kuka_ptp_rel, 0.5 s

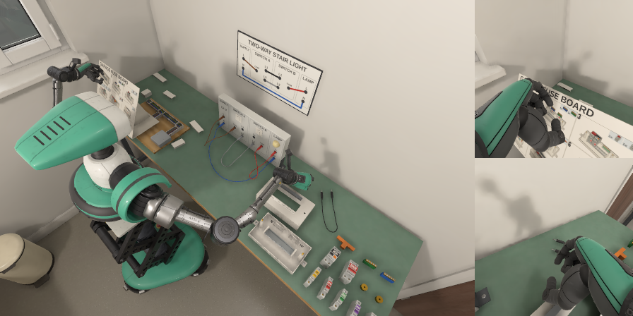R joints 55 66 -48 76 50 -54 76, 622 -508 127, 37 25 -90, 57 -82 1, 14, tips 18 27 106, 17 67 108, 7 44 74, -10 41 66, -22 39 60. L joints -25 44 87 132 71 -91 52, 289 533 342, 58 -25 -78, -56 -81 -15, 13, tips 17 -27 106, 17 -67 107, 7 -43 74, -10 -40 66, -22 -39 60. Torso joints 290. Base. Camera -59 -704 1146, 45 39 -80, 68 -73 2

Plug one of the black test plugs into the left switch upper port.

R: PTP_REL {A1 -0.17, A2 1.02, A3 -0.01, A4 3.20, A5 -1.35, A6 -1.40, A7 2.34}
R: GRIP(14.1)
L: PTP_REL {A1 0.13, A2 -0.99, A3 0.23, A4 -1.80, A5 0.40, A6 0.61, A7 -2.19}
L: GRIP(13.3)
SET_base({forward 34.2, left -107.1, turn_left -0.14})
